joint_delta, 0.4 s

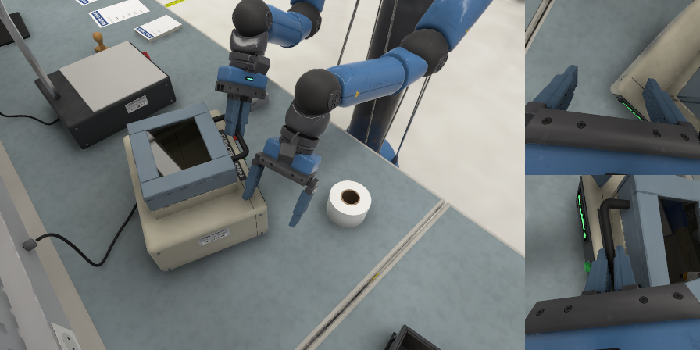R joints -7 17 106 7 -81 123, 648 -112 1016, 65 21 -73, 73 -46 51, 12. L joints -18 36 71 -10 -72 -160, 741 43 979, 59 -2 -80, 2 -100 4, 94. Torso joints 707. Camera 1010 222 1509, -48 -35 -80, -57 82 -2

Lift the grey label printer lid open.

R506540517500447506488 L495506468484507502501
